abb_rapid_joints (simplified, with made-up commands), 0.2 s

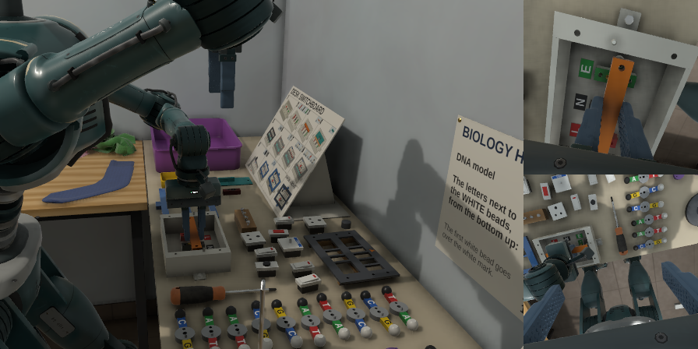R joints 120 25 -86 106 -59 98 -96, 349 -50 389, 0 0 -100, 0 -100 0, 110. L joints 56 35 -83 122 -121 93 -6, 318 92 53, 1 -1 -100, -100 1 -1, 19. Torso joints 404. Base. Camera 203 -884 562, 24 90 -35, 97 -25 4
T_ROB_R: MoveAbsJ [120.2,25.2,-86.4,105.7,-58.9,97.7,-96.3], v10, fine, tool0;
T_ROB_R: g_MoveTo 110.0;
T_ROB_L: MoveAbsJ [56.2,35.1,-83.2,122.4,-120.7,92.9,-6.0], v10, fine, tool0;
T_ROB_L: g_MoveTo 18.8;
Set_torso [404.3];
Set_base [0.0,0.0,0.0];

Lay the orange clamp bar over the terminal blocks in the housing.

T_ROB_L: MoveAbsJ [56.2,34.5,-83.8,122.3,-121.6,93.5,-5.4], v20, fine, tool0;
T_ROB_L: g_MoveTo 8.8;
